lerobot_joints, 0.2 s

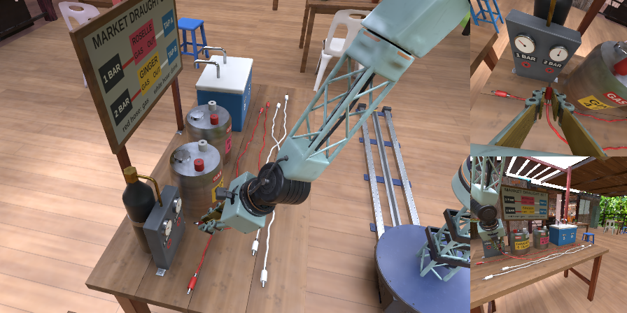R joints -31 64 89 -90 25 112, 958 399 110, 57 -14 -81, 0 -99 17, 16. Torso joints 269. Camera 774 881 851, 16 -72 -68, -98 -22 1
{"j1.pos": -31.3, "j2.pos": 64.1, "j3.pos": 88.7, "j4.pos": -90.5, "j5.pos": 24.7, "j6.pos": 112.5, "grip.pos": 9, "t1.pos": 269.3}

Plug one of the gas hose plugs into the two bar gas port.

{"j1.pos": -31.0, "j2.pos": 64.7, "j3.pos": 86.7, "j4.pos": -87.6, "j5.pos": 24.6, "j6.pos": 109.1, "grip.pos": 0, "t1.pos": 269.3}
